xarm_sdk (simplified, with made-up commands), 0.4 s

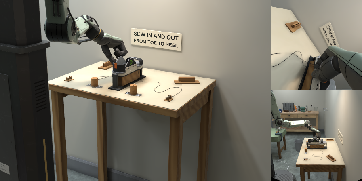R 593 95 889, 8 -45 -89, 99 -4 11, 3, tips 20 41 149, 21 72 150, 8 53 90, -13 48 80. Base. Camera -889 -977 1380, 79 52 -33, 55 -83 1
arm.set_servo_cartesian([593.0, 94.5, 888.8, 172.8, 26.1, 84.7])
arm.set_gripper_position(19)
arm.move_thumb(19.5, 40.7, 148.9)
arm.move_index(21.1, 71.9, 150.4)
arm.move_middle(8.1, 52.7, 89.7)
arm.move_ring(-13.5, 48.3, 80.0)
base.move(0.0, 0.0, 0.0)

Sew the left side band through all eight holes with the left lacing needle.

arm.set_servo_cartesian([592.1, 97.0, 907.2, 171.3, 34.4, 84.0])
arm.set_gripper_position(17)
arm.move_thumb(19.3, 40.2, 148.9)
arm.move_index(21.0, 71.9, 150.4)
arm.move_middle(8.1, 52.7, 89.1)
arm.move_ring(-13.5, 48.4, 79.5)
